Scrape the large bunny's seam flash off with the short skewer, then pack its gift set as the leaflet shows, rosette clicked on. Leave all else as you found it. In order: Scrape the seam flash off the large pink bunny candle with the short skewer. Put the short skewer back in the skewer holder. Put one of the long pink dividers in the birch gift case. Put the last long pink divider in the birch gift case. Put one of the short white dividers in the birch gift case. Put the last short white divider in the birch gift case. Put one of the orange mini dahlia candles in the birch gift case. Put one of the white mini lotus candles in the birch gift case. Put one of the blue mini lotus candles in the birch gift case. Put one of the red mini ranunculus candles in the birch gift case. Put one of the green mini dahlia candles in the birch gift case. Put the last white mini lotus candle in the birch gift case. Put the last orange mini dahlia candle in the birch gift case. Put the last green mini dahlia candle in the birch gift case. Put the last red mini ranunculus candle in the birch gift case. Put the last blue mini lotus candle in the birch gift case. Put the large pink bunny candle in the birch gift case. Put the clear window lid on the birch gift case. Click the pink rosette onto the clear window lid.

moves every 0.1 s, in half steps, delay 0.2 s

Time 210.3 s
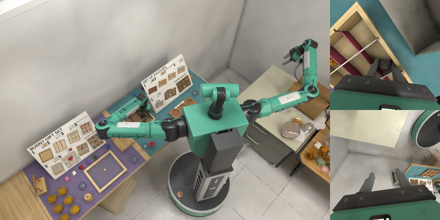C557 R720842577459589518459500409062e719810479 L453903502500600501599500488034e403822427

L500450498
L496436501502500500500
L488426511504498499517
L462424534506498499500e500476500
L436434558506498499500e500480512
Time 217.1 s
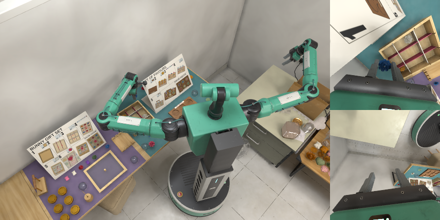C557 R720842577459589518459500409062e719810478 L437879525500600501488501401036e404816438

L503556483
L501538487
L500518492
hold
hold
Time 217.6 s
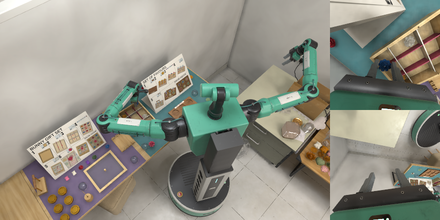C557 R720842577459589518459500409062e719810478 L438892521500600500488500401036e404820436

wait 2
L499510496
L499524496502498500500
L499534496
L500536498
L500536500
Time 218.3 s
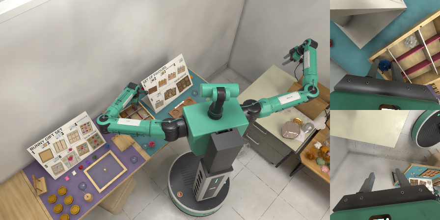C557 R720842577459589518459500409062e719810478 L438898521500600501489501401036e404821435

L500530500
L500516498
hold
hold
hold
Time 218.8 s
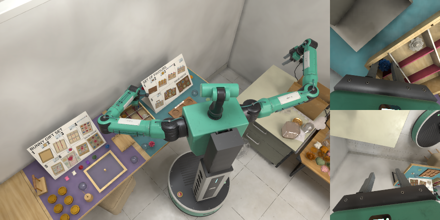C557 R720842577459589518459500409062e719810478 L438903521500600501489501401036e404823437

L498500498e500482510
Le499464516
Le499460516
Le502464518
Le502462518
L500498498e502462520
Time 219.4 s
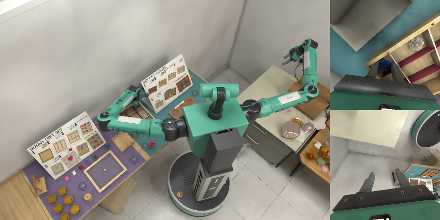C557 R720842577459589518459500409062e719810479 L438903521500600501489501401036e404816439

Re498500502 Le504462522
Le506458521
Le510456527
Le512452530
Le515452532
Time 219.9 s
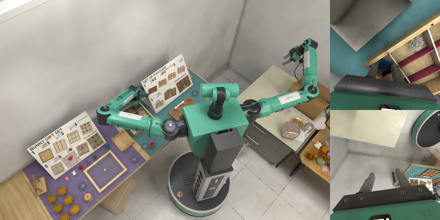C557 R720842577459589518459500409062e719810478 L438903521500600501489501401036e405805444

Le514454528
Le514464526
hold
hold
hold
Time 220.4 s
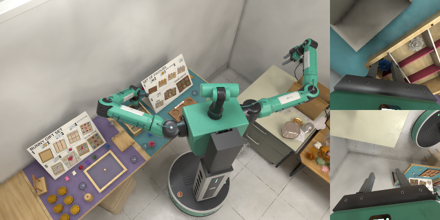C557 R720842577459589518459500409062e719810478 L438903521500600501489501401036e408795450

L498498498500500500510
L500498498500500500503
L500500498
hold
hold
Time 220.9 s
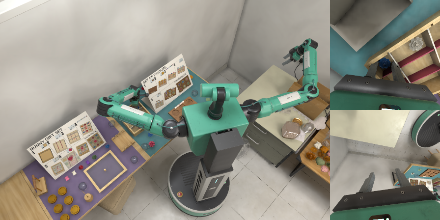C557 R720842577459589518459500409062e719810478 L438903521500600501489501401039e408795450

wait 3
L500488498500500500496
L500478498e492506483
L500464498e488512472
L499456496502498498500e490512471
L500458502505484493500e486522460
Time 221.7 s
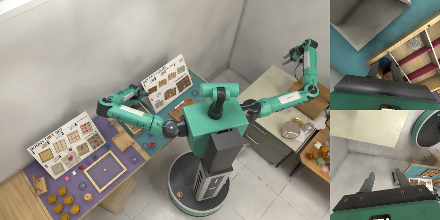C557 R720842577459589518459500409062e719810478 L438897521500600501489501401035e407796447

L501466506507468486515e485536458
L502476512509460484500e486538460
L502482518511458483500e493526475
L503488526511456483500e498512490
L503492532511456483500
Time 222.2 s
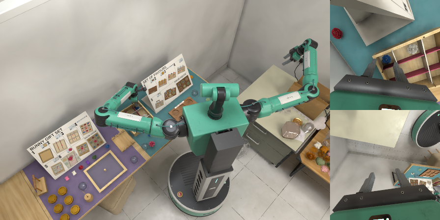C557 R720842577459589518459500409062e719810478 L438890525510599511520508402050e404803437

L503494536511458483500
L501498536513458483500
L503498536513458483500
L501496536511458483500
L501498536511458483500
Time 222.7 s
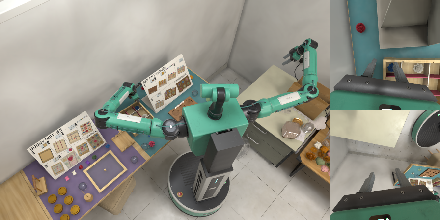C557 R720842577459589518459500409062e719811479 L439889535518595526558511419050e403805436

L502500538511458483500
L501502536511458485500e503498516
L499504537511460485500
L498510541511466485500
L499516543508470488500
